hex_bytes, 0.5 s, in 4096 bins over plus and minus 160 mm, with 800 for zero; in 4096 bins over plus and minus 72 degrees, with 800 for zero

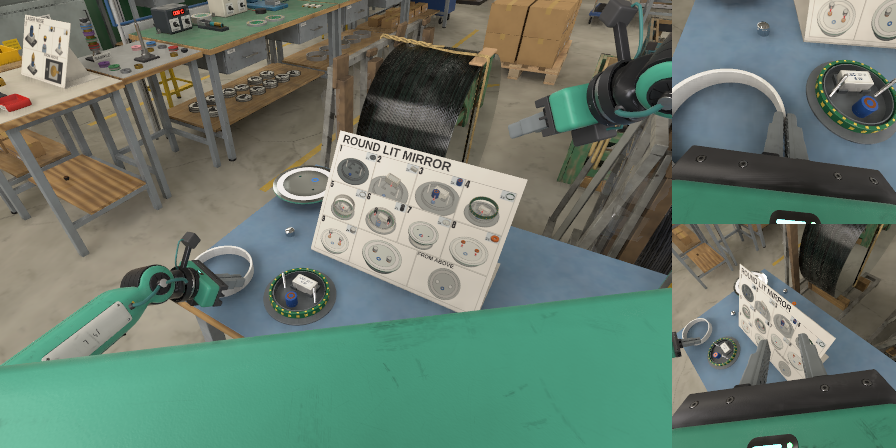R 278 263 537, -29 62 73, 93 0 37, 36. L -237 655 604, 56 59 59, 72 0 -69, 4. Base. Camera 686, -1 63 77, 100 2 0

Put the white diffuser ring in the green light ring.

800802804800800800ACEB5B8BD5EE7E97F980CFFF800800800
